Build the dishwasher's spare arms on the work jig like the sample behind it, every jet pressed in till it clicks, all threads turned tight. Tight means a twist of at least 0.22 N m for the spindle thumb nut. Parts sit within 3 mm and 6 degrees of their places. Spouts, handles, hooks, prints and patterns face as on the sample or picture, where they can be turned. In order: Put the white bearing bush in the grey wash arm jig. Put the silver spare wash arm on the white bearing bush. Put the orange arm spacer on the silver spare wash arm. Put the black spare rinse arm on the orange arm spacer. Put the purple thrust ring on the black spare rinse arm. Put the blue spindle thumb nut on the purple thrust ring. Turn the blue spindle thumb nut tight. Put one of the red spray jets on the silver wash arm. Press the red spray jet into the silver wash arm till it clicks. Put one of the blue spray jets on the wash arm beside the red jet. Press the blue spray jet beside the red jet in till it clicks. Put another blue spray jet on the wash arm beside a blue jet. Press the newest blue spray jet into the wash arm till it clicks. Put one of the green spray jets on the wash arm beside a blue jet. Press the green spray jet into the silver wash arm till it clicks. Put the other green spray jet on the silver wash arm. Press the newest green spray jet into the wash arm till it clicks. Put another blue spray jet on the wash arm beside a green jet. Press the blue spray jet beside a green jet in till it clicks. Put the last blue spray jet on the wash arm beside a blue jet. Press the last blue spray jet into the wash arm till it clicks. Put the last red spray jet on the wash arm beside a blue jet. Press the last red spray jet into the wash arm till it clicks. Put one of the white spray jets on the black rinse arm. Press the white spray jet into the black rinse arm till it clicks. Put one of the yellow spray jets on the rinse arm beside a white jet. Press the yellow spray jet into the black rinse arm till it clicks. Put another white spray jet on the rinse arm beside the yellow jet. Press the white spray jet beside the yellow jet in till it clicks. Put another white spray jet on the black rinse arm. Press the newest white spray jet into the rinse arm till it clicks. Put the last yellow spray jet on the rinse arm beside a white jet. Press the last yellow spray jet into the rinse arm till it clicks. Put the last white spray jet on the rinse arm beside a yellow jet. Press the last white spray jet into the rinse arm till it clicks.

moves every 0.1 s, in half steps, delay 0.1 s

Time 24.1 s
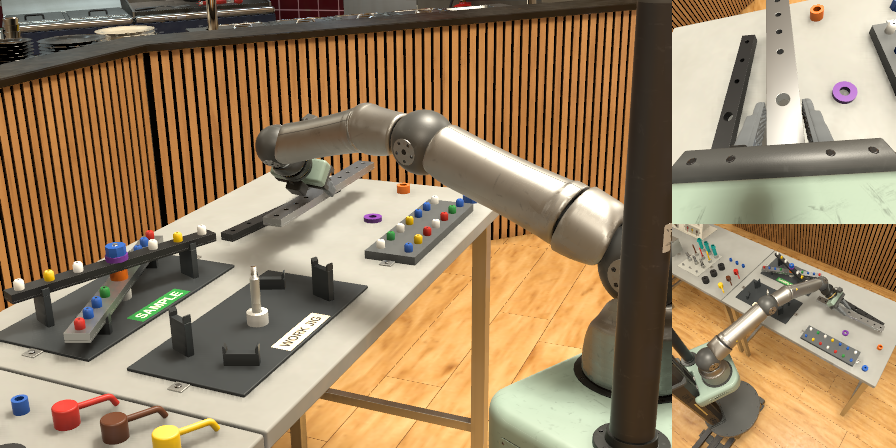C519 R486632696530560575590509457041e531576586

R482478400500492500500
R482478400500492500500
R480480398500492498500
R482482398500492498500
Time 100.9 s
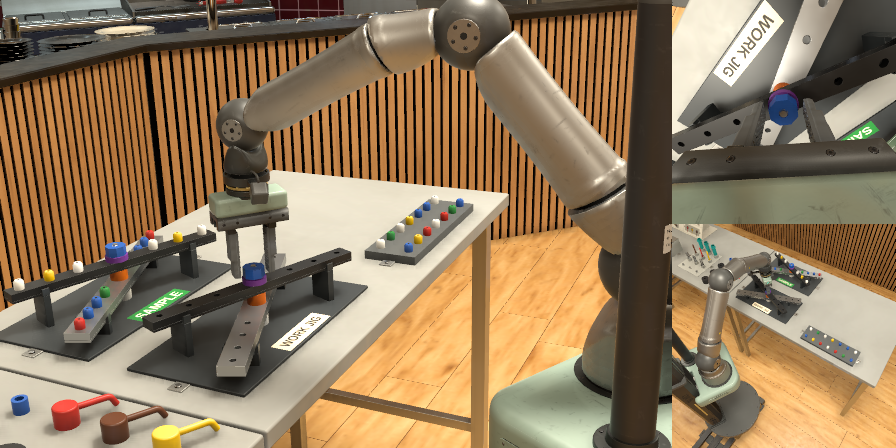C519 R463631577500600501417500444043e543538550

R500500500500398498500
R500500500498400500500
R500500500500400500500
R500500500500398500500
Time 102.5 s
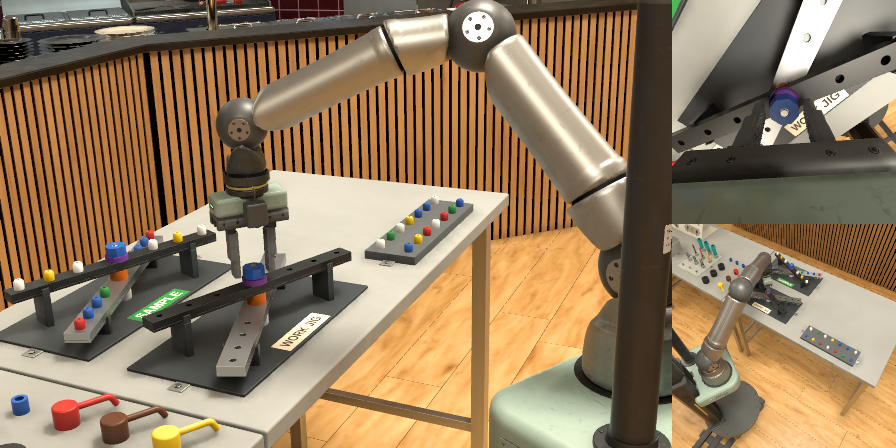C519 R463631577500600500583500556043e549544573

R500500500500400500500
R500500500500406500500
R500500500500442500500
R500500500500480500500
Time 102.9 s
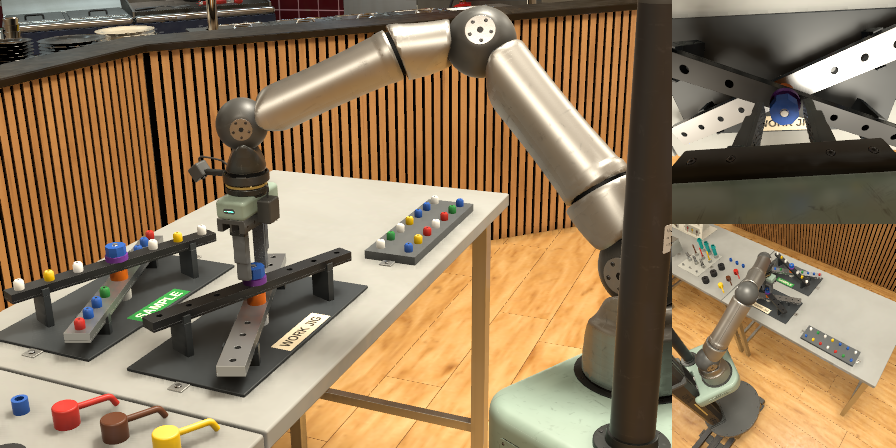C519 R463631577500600500532500595043e550547578

R500500500
R500500502500502500460
R500500500500502500460
R500500500500500500469
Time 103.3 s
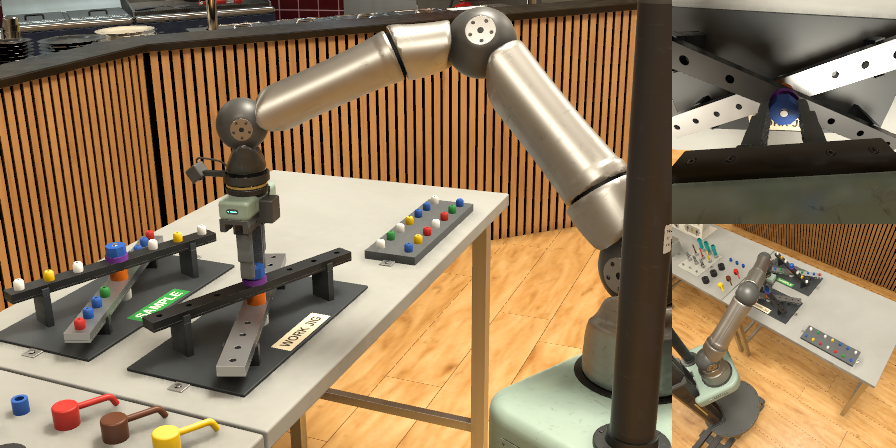C519 R463631577500600500532500595030e550547578

hold
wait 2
R500500500500546500500
R500500500500590500500
R500500500500602500500
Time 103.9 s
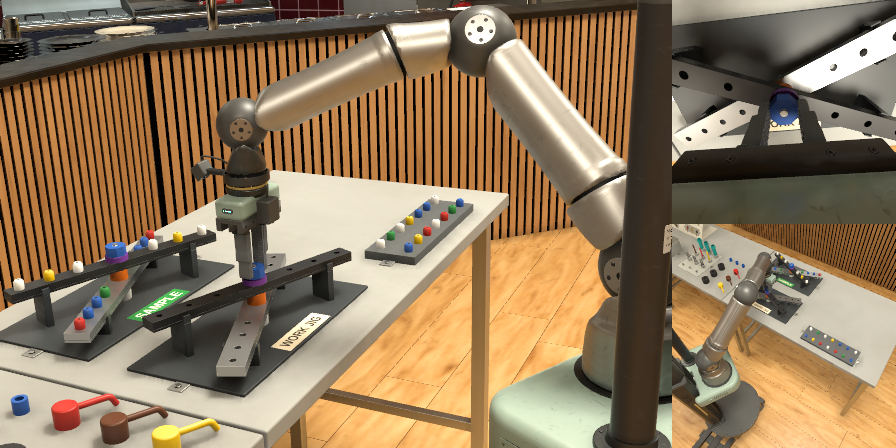C519 R463631577500600500569500572030e550545575

R500500500500604500500
R500500500500604500500
R500500500500604500500
R500500500500604500500
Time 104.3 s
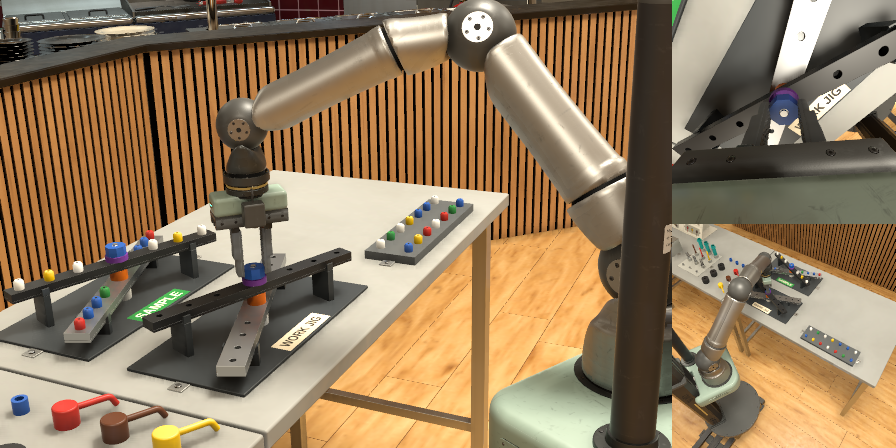C519 R463631577500600500600500500030e548542569

R500500500500604500500
R500500500500604500500
R500500500500604500500
R500500500500604500500
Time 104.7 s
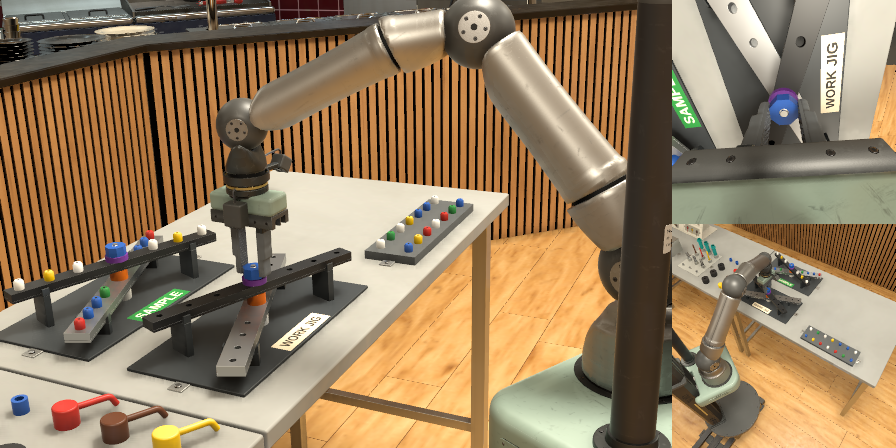C519 R463631577500600500576500435030e547540563

R500500500500606500500
R500500500500606500500
R500500500500604500500
R500500500500604500500
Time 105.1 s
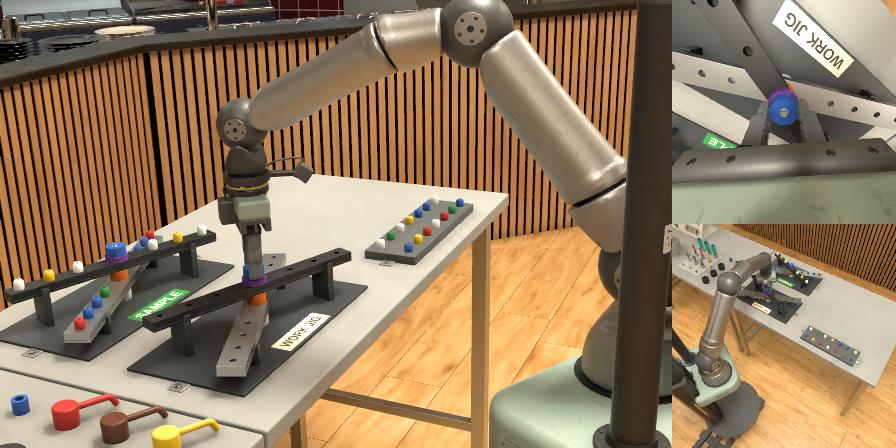C519 R463631577500600500506500400030e545539557

R500500500500604500500
R500500500500604500500
R500500500500604500500
R500500500500604500500
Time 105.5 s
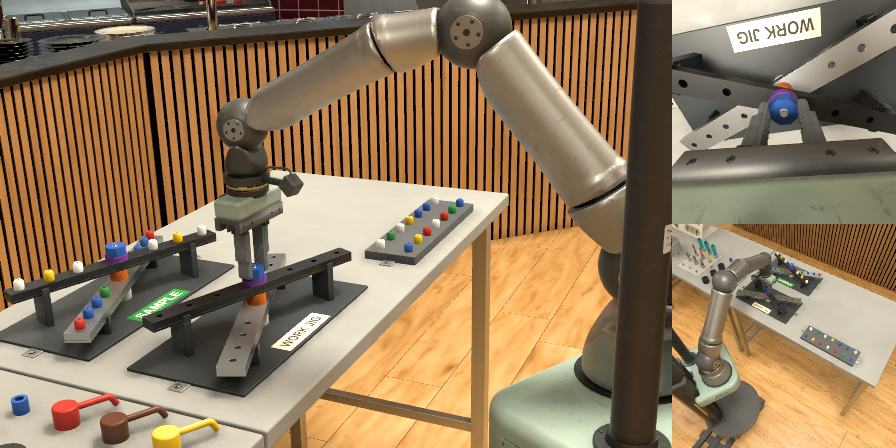C519 R463631577500600500432500426030e543539552

R500500500500604500500
R500498500500604500500
R500498500500604500500
R500498500500604500500
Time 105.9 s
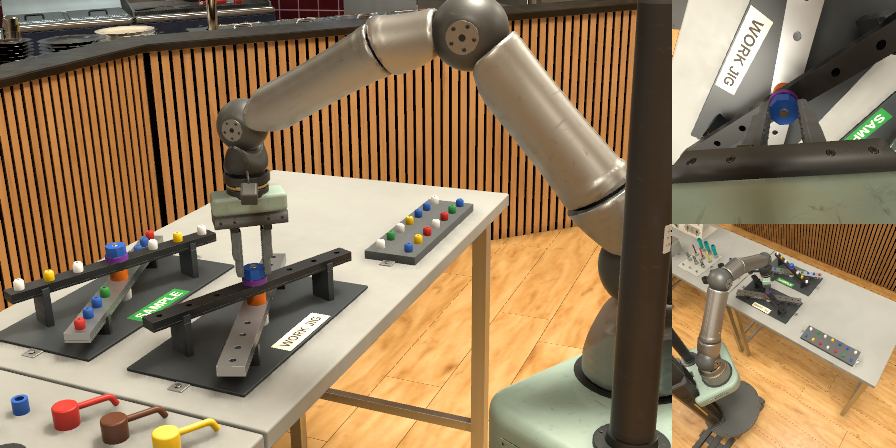C519 R463631577500600500400500508030e542539547

R500498500500604500500
R500498500500606500500
R500498500500606500500
R500498500500604500500
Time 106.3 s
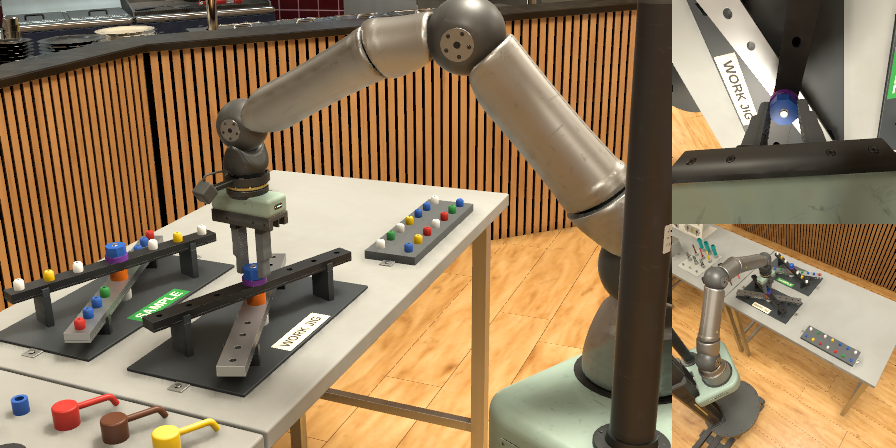C519 R463631577500600500429500571030e540539542

R500498500500604500500
R500498500500604500500
R500498500500602500500
R500498500500596500500
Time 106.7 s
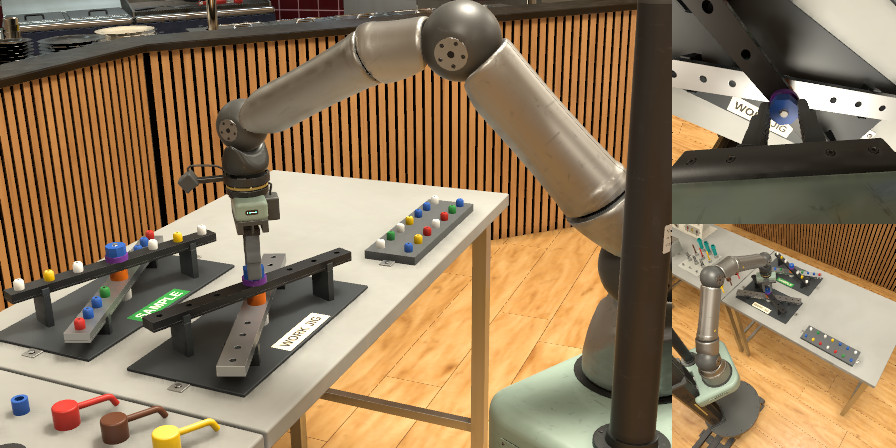C519 R463632577500600500510500599030e538540537

R500498500500590500500e486510468
R500498500500566500500e485512464
R500498500500530500500
hold
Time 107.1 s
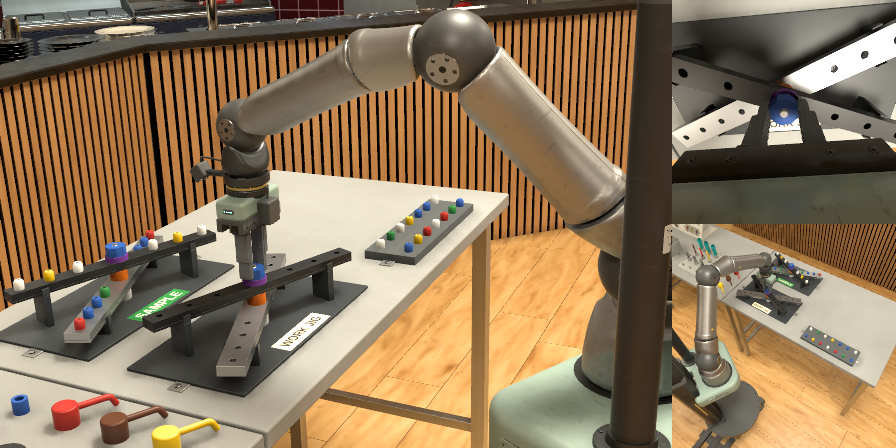C519 R463632577500600500546500589030e535542531

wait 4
R500496498
hold
hold
R500496498500502500513
hold
hold
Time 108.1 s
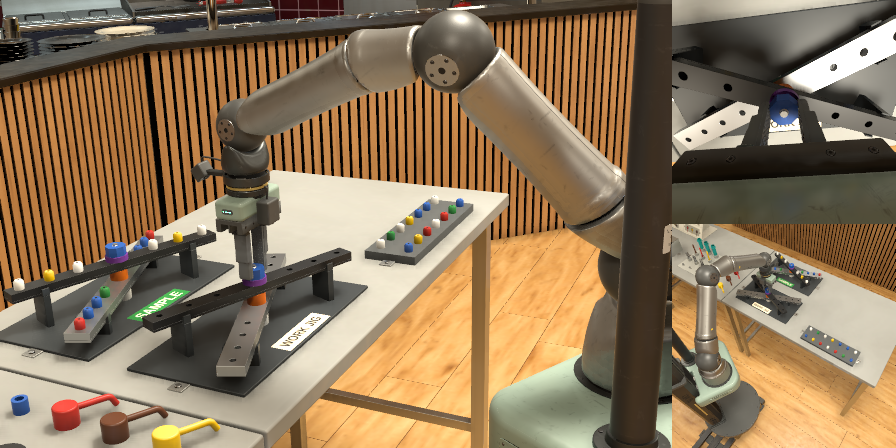C519 R463631577500600500546500589043e535542531

hold
R502502502500492500500
R502502500500452500500
R500500500500414500500
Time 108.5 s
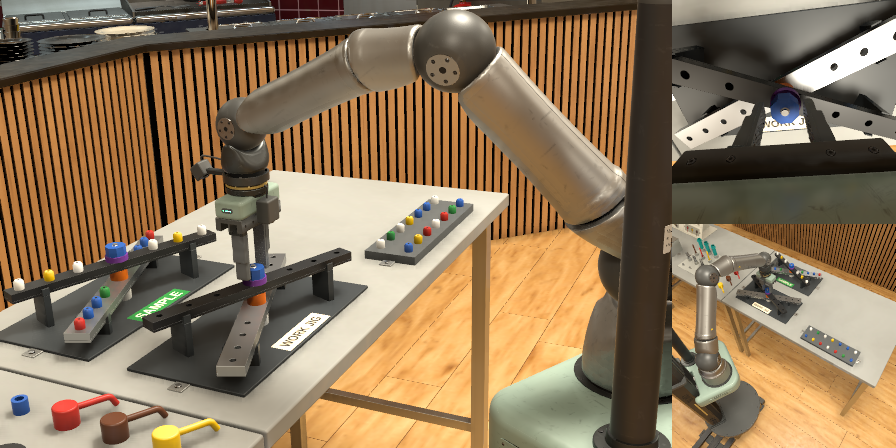C519 R463631577500600500539500592043e536541532

R500500500500402500500
R500500500500400500500
R500500500500398500500
R500500500500398500500
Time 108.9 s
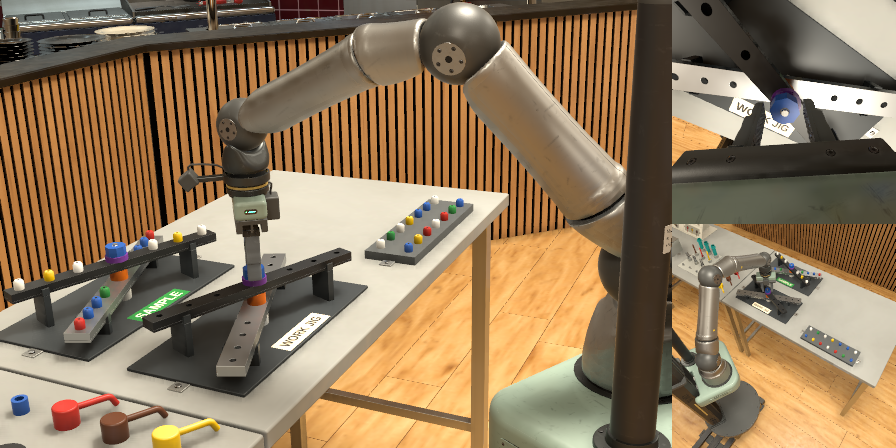C519 R463631577500600500466500594043e538540537

R500500500500398500500
R500500500500408500500
R500500500500446500500
hold
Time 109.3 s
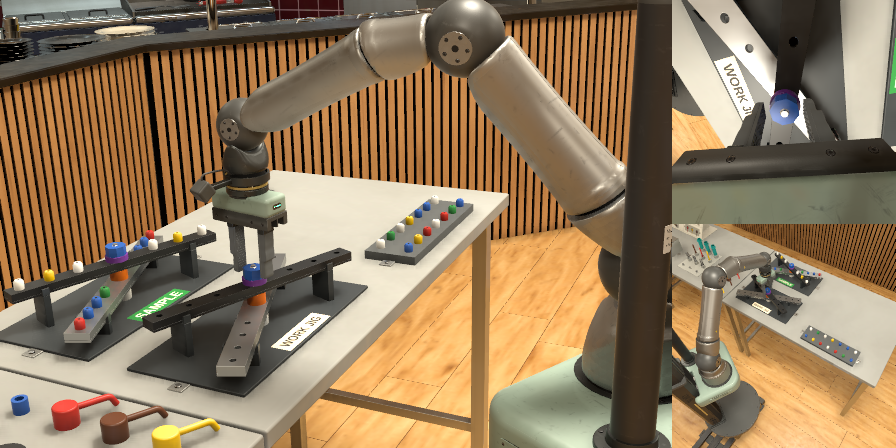C519 R463631577500600500412500547043e540539542

hold
R500500502500500500460
R500500500500500500460
R500500500500502500469
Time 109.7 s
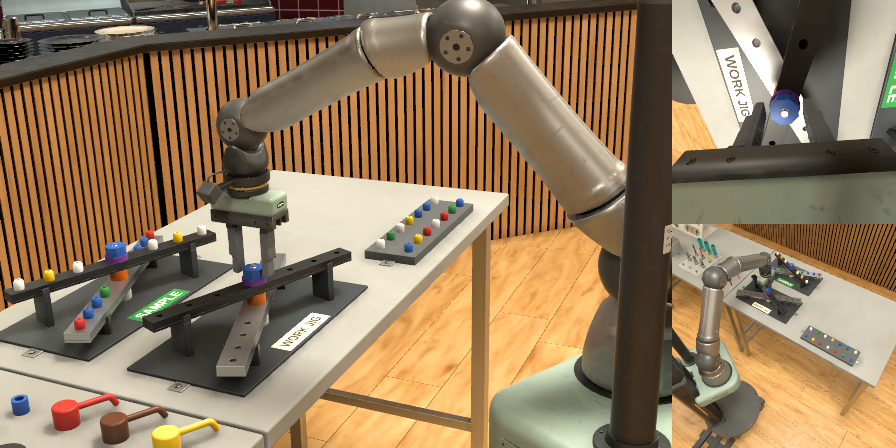C519 R463631577500600500411500546031e540539542

hold
R500500500500504500500
R500500500500518500500
R500500500500530500500
R500500500500524500500
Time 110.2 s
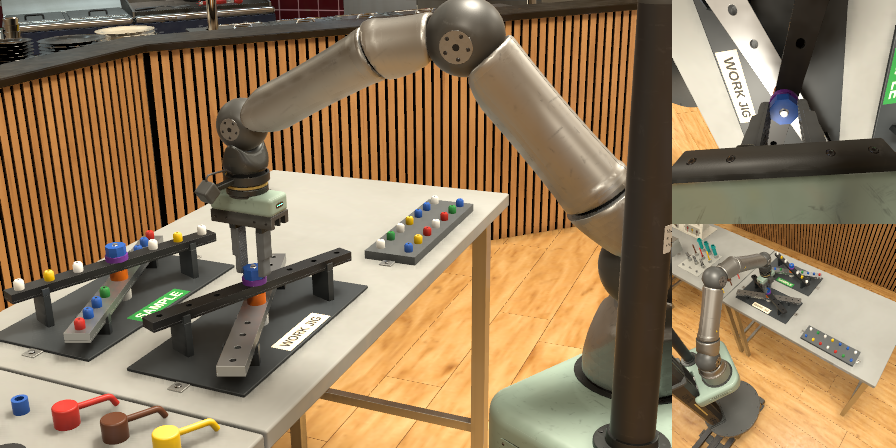C519 R463631577500600500416500554031e540539541

hold
hold
hold
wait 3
R500502500500506500515
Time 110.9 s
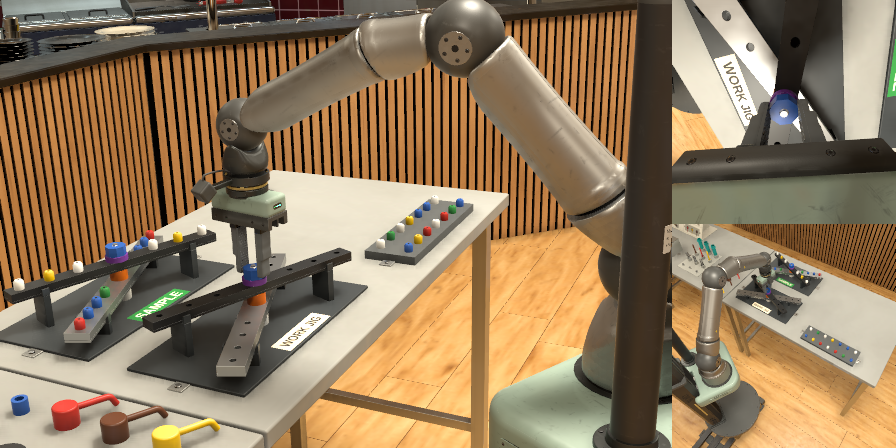C519 R463631577500600500418500557031e539539541

hold
hold
hold
R500496500500500500500
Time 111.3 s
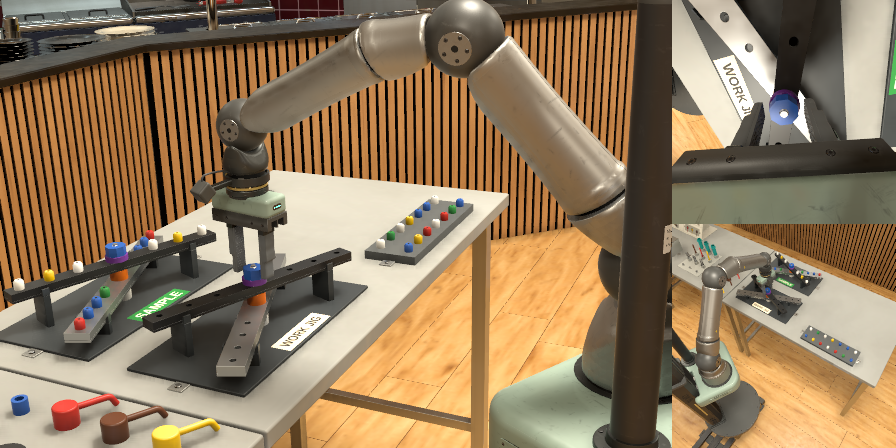C519 R463631577500600500419500559046e539539541

R500478500
R505462505500500500484
R518458521500498500500
R532468538500496500500
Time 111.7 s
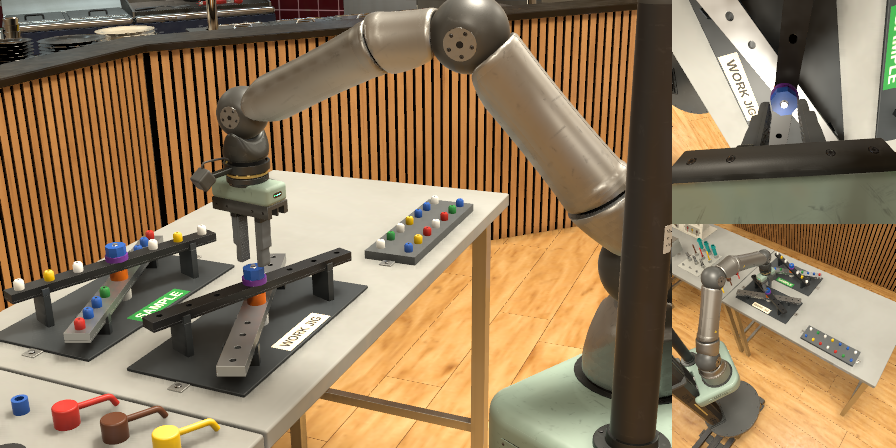C519 R465625579500600500419500558030e542537541

R549490560500494500500
R561510573500490500500
R567518581500490500500
R569518580500492498500
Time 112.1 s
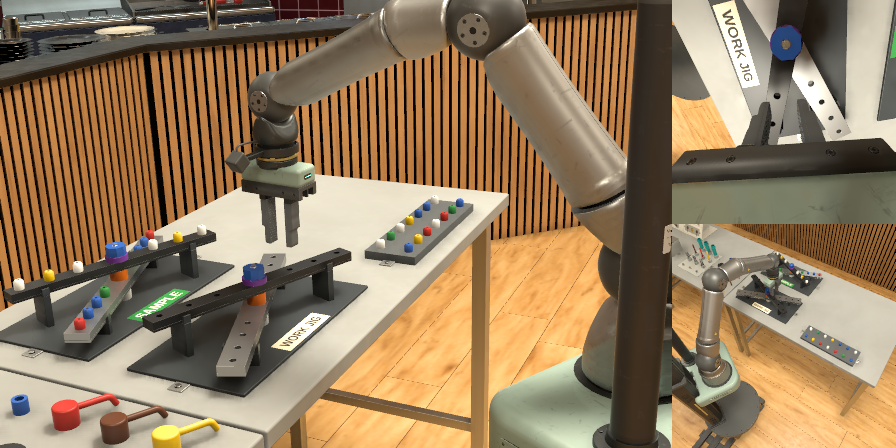C519 R480626597500600500415499552030e548534547

R567518581500492498500
R567516581500490500500
R567516579500490500500
R567518579500492500500
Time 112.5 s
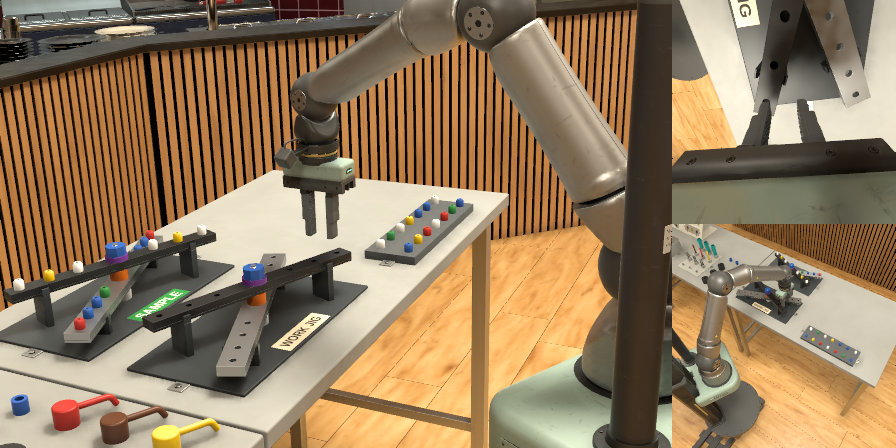C519 R493629612500600500412500547030e552534554

R567518579500492500500
R567518581500492500500
R567518581500492500500
R567518581502490500500
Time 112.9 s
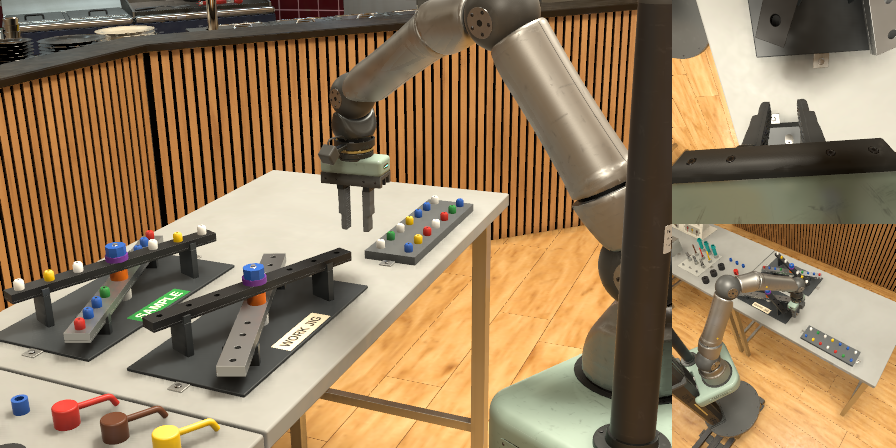C519 R508633630500600500409500541030e555536563

R567516579502490500500
R567518579500492500500
R567518581500492500500
R567518581500492500500
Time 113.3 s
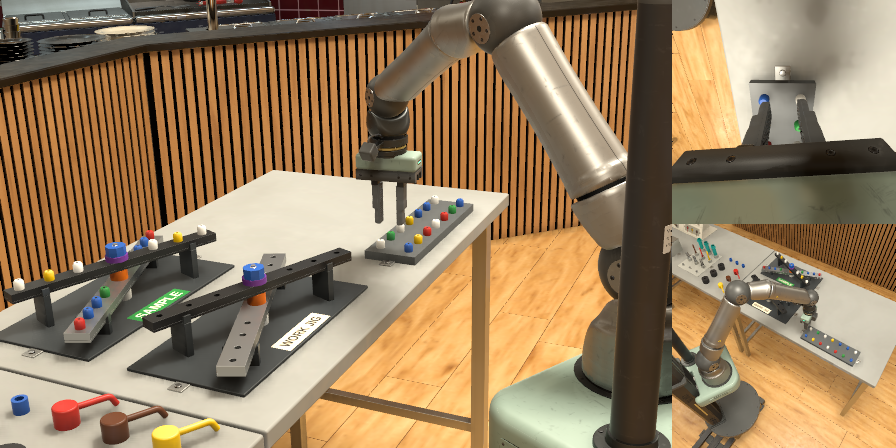C519 R525637650500600500406500533030e558539574

R565516579500492500500
R561518573502492500500
R545524552502494500500
R524526530500496500500
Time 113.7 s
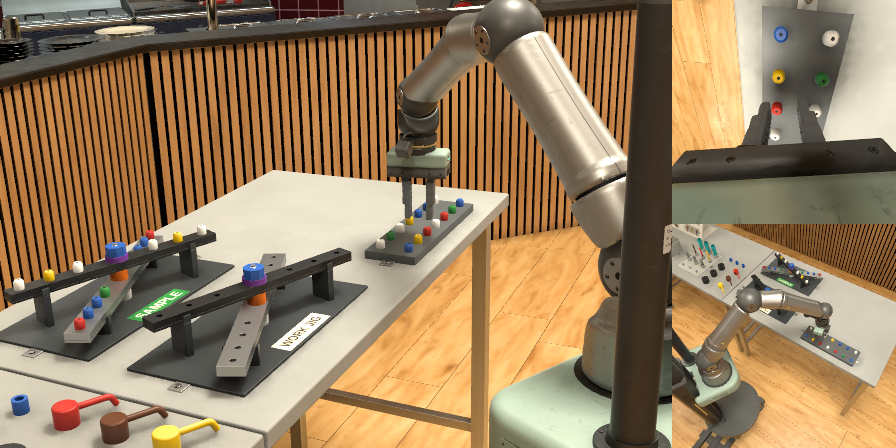C519 R536641663500600500404500529030e561545585

R511516512
R503506504
hold
hold
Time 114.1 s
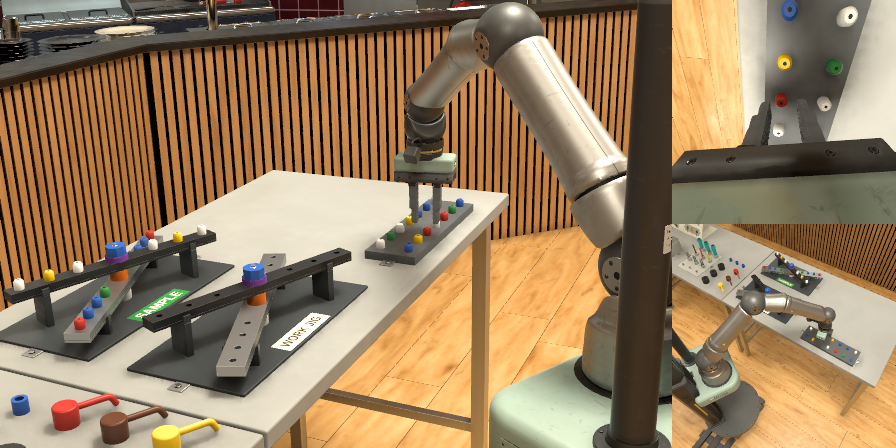C519 R537644665500600500404500528030e561546586

R502508498e491502498
R504518497
R502522498
R504518499
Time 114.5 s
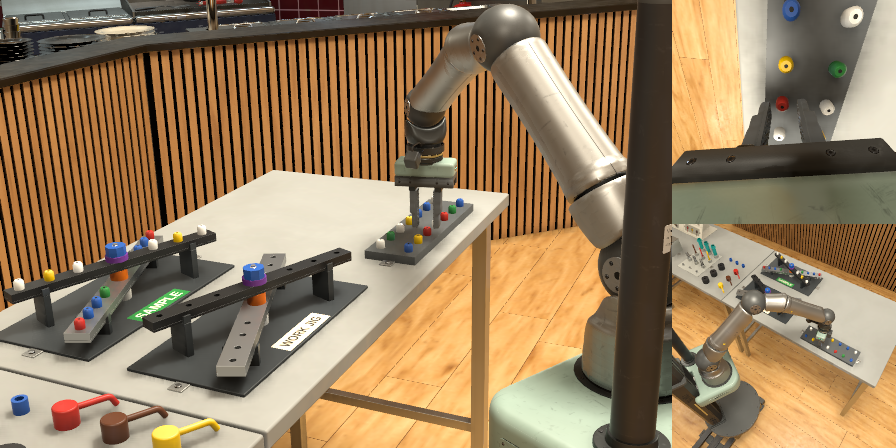C519 R538647664500600500404500528030e560547587

R502514498
R500510498
R500506500
hold
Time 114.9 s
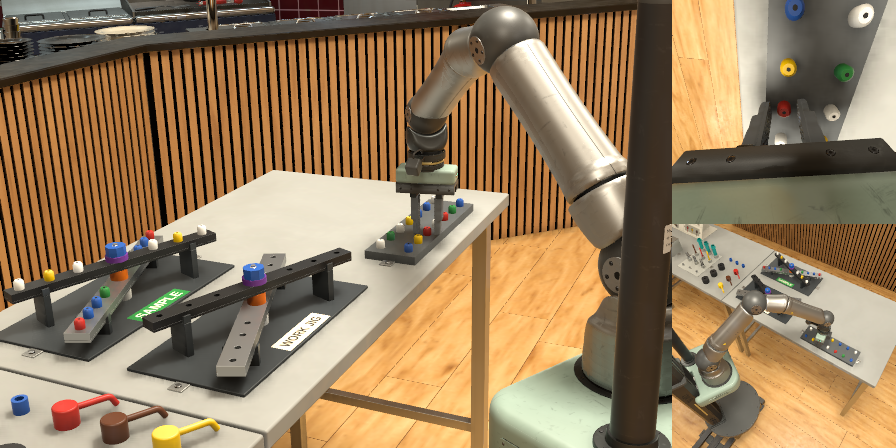C519 R538649664500600500404500528030e560548587

hold
R498500500500500500470
hold
hold
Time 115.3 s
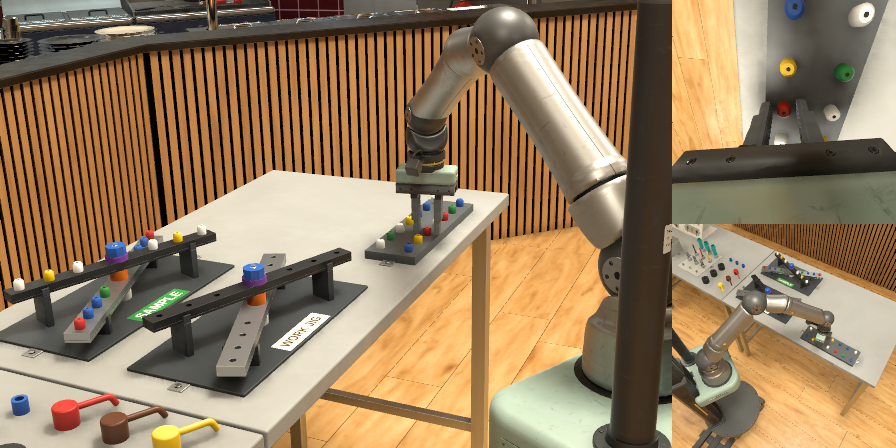C519 R538649664500600500404500528015e560548587

hold
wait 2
R500486500
R500466500
R500444498
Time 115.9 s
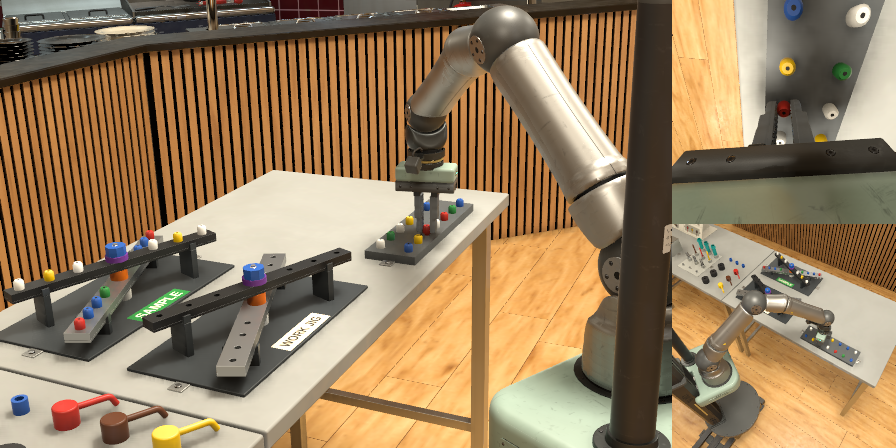C519 R538646664500600500404500528015e560547586

R499430494
R486424472
R469428449
R457454425
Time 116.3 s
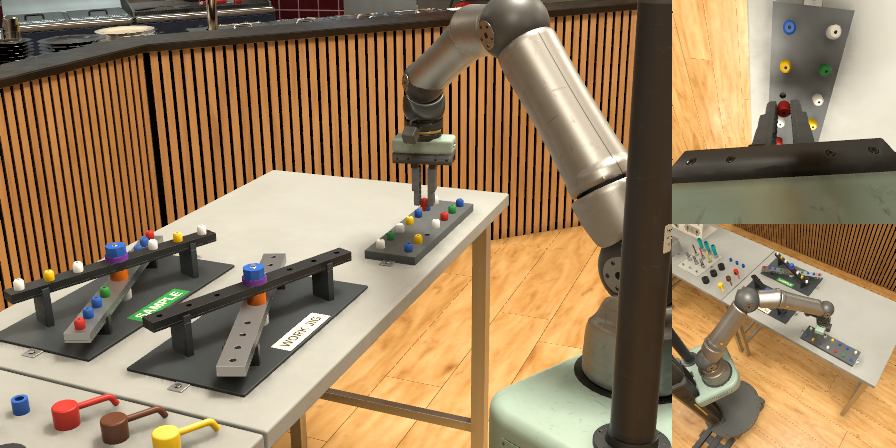C519 R533628656500600500404500528015e562539578

R450486410
R444500403
R444502403
R444502405
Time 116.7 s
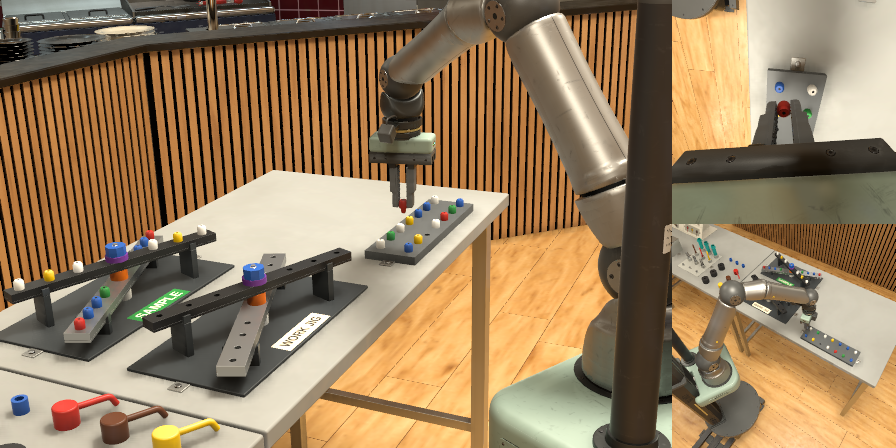C519 R521628635500600500404500528015e562533565

R444502403
R446502403
R444502405
R444504405
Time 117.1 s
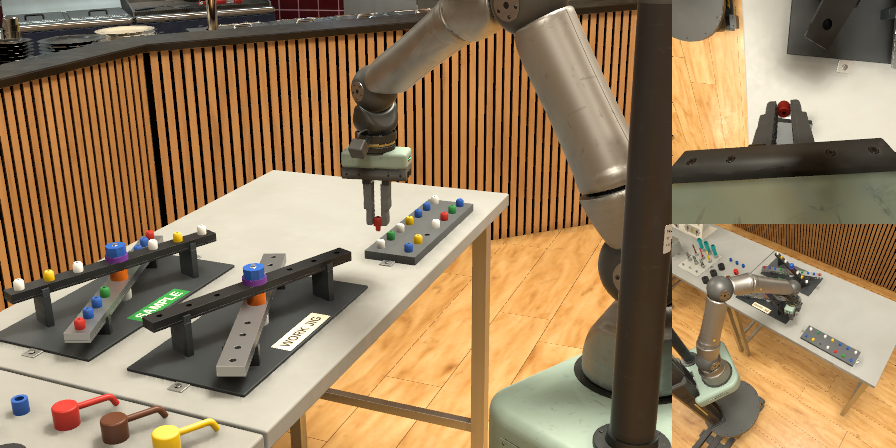C519 R510629616500600500404500528015e562529554

R444502403
R444502403500500500500
R444502405
R446502405
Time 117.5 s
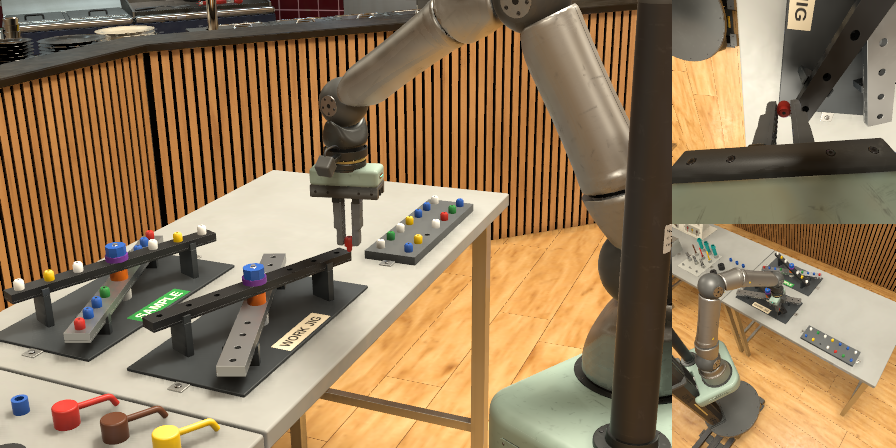C519 R496629592500600500404500528015e561527546

R446502403
R444504405
R444504405
R444502403
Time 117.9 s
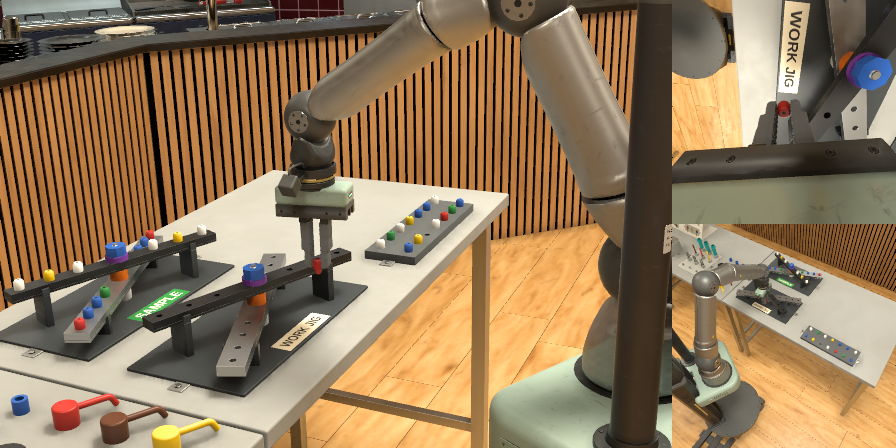C519 R485630573500600500404500528015e558528540

R444502403
R444502405
R444502405
R444502403
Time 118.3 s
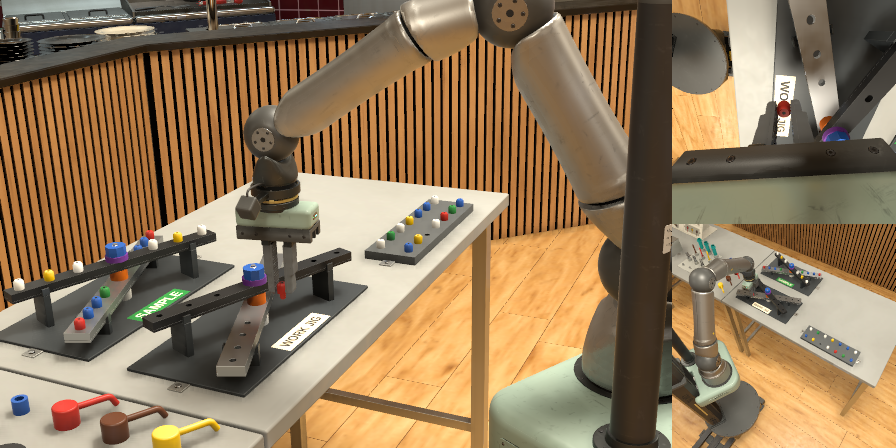C519 R471630549500600500404500528015e552531534

R446506405
R450516414
R457526425
R472538452
